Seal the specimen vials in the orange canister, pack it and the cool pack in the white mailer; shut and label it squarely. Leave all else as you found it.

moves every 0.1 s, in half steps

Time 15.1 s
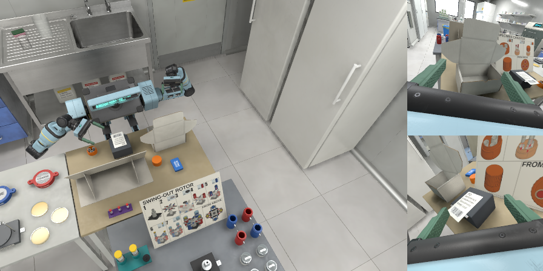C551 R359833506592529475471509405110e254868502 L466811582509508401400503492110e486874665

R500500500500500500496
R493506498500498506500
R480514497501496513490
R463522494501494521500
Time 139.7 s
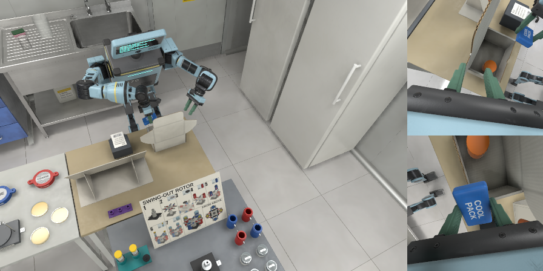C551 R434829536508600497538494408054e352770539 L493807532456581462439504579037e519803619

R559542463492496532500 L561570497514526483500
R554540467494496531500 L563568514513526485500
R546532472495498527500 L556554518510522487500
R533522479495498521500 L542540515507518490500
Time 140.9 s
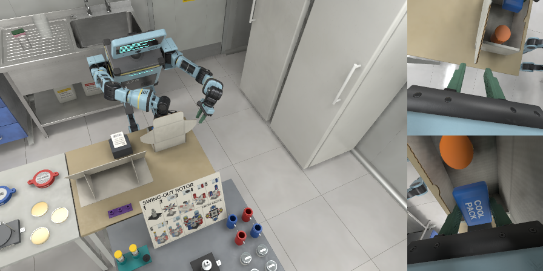C551 R447841528481598491541500409054e382778547 L509824535460590481458500591037e516802615

R493564496
R497576497
R500580500
R500574500
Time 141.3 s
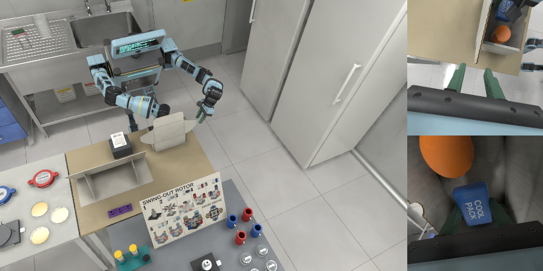C551 R446857527481598491542500409054e382786545 L509824535460590481458500591037e516802615

R501556501
R500536500
R500524500e504506501
R500520500
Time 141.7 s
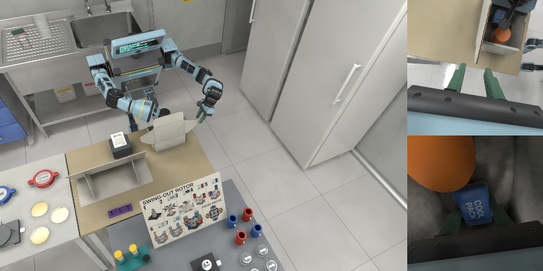C551 R446865527481598491542500409054e383791545 L509824535460590481458500591037e516802615

R500512500
hold
hold
hold
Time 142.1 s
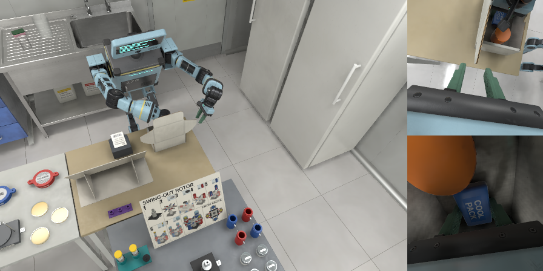C551 R446867527482598491542500409054e383792545 L509824535460590481458500591037e516802615

R500498500500500500510
R500500500500500500509
R500500500
hold
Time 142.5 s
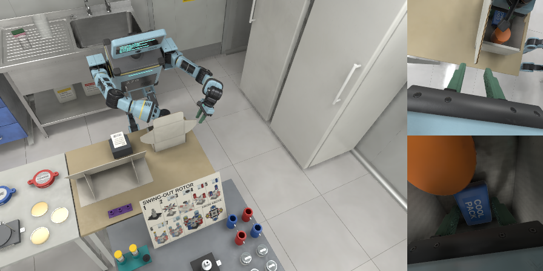C551 R446866527482598491542500409063e383792545 L509824535460590481458500591037e516802615

R500496500
R501480501
R501456501
R500428500
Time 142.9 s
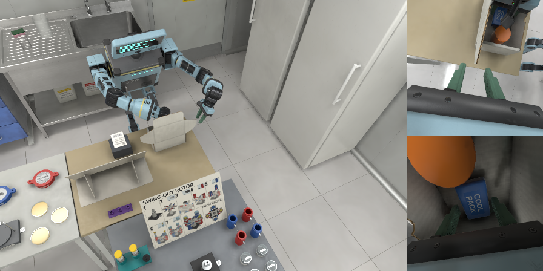C551 R446862527482598491542500409063e383789545 L509824535460590481458500591037e516802615

R499406499500500500496
R492398500503500497500
R480400502506502492489
R460414502513502482500
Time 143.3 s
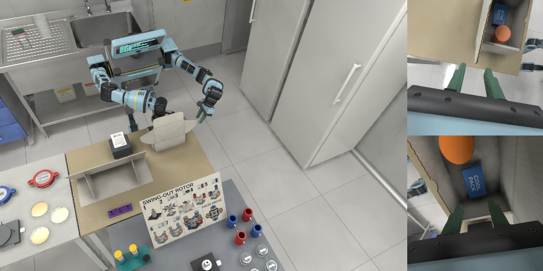C551 R443839528486599494542500409048e377778545 L509824535460590481458500591037e516802615

R441430502519502476491
R427444496520504472500e375478468
R417450492517504472497e367486475
R408462483513502476500e369500482
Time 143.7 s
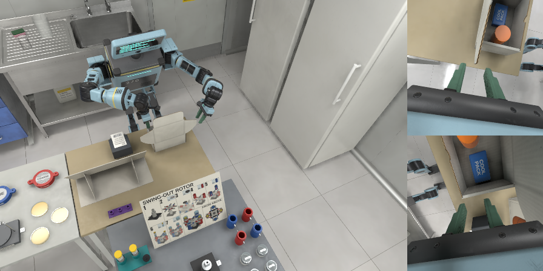C551 R427827526506600507540504409036e352773538 L509824535460590481458500591037e516802615

R404476473507502482500e377510491
R406488460503502483500e385514499
R417496449502502482500e401522504
R449496430506502477500e433528503
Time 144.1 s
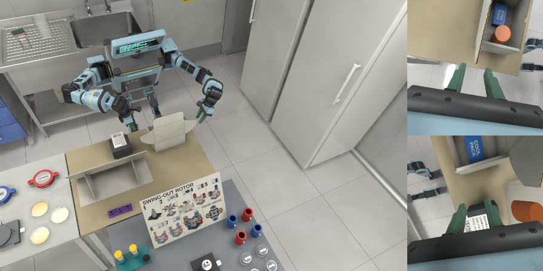C551 R409824517520597510539501408036e327776537 L509824535460590481458500591037e516802615

R487498415509498472500
R527500410510496470500
R552502413512496472500
R556500432510498476500
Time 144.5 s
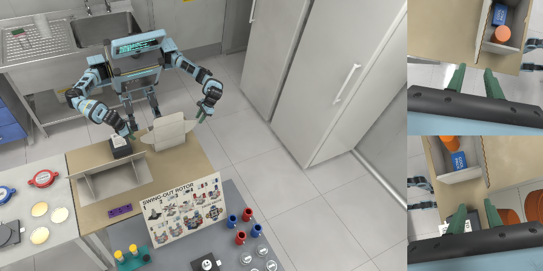C551 R415824498540590519542500409036e330783535 L509824535460590481458500591037e516802615

R543500450507498482500
R524500474
R510500493500500497500
hold
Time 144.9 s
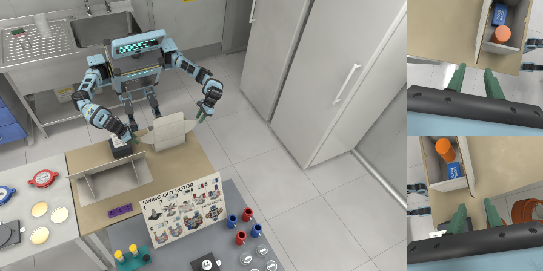C551 R420824493545587521542500409036e339787534 L509824535460590481458500591037e516802615

R500500500
R503502500 L499502499
R514508509 L489512494
R528514517 L479522490
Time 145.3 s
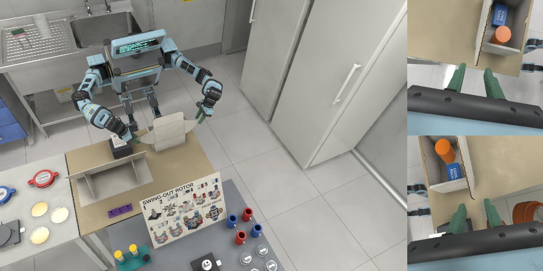C551 R421825495545587521542500409036e339787534 L508825534460590481458500591037e516802615

R536518520 L472522485
R535518516 L472516485
R521510510 L480508491
hold
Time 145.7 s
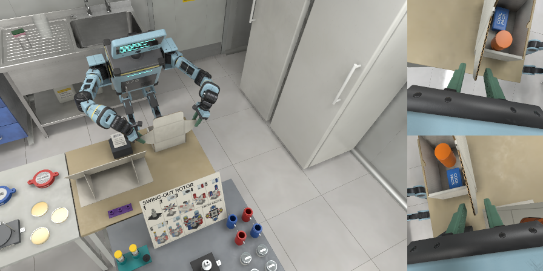C551 R427828498545587521542500409036e342788534 L503828531460590481458500591037e514805614

hold
R500500500500500500464 L500500500500500500463
hold
hold
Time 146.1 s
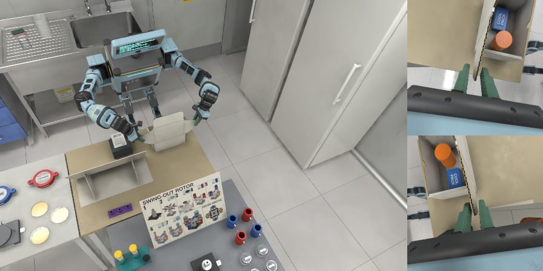C551 R427828498545587521542500409009e342788534 L503828531460590481458500591015e514805614

hold
hold
hold
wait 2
R497500508500516500500 L497500508500484500500
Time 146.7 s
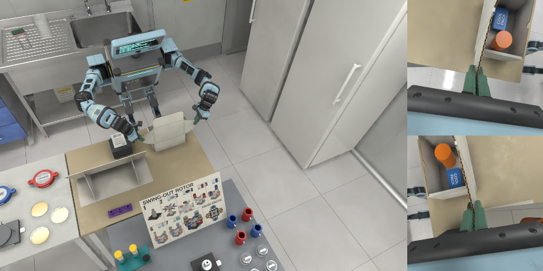C551 R427828498545587521542500409002e342788534 L503828532460590481458500591002e514805613

R495500515500530500500e452484505 L493500515500470500500
R494500520500536500500 L490500521500464500500
R495500521501536499500 L488500520501464501500
R497500523501536499500 L487500515503464500500
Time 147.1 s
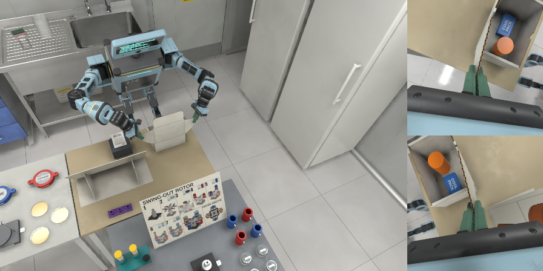C551 R426828501549587509519500402002e332785535 L501828535466590472437501578002e520809621

R497498523501536499500 L487500515503464500500
R500498523501536499500 L484500515503464500500
R501498521500536500500 L484502515501464501500
R502498520500536500500 L483500514503464500500
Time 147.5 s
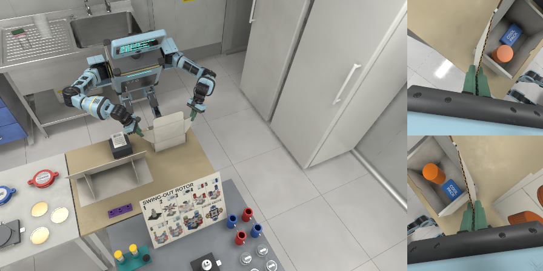C551 R426828506550587496492500400002e326781536 L498828538474589464419500559002e524812627

R505500520501536499500 L483500511503464500500
R505500520500536500500e498466510 L481502510503462500500
R507498521500536500500 L481502510501464501500
R508498520500536500500 L480500508503464500500
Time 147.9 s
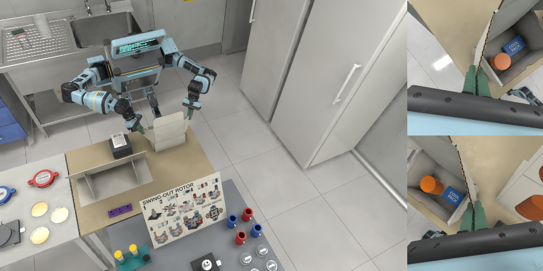C551 R427828510547587482465500406002e326774538 L494828540485589458406500535002e525813629

R510500519500536500500 L480500505503464500500
R511500517500536500500 L479500504503464500500
R512500519500536500500 L479502504501464501500
R514500517500536500500 L480502502501464501500
